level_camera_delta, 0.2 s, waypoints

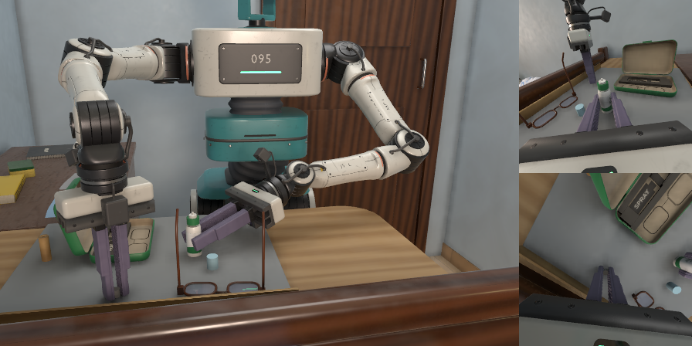R -221 375 607, 0 100 0, 79 0 61, 11. L -118 357 746, -77 26 -58, -60 0 80, 26. Base. Camera 401, 0 29 96, 100 0 0

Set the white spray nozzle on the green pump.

R502488503500496500496 L500500500500500500496 B500500500
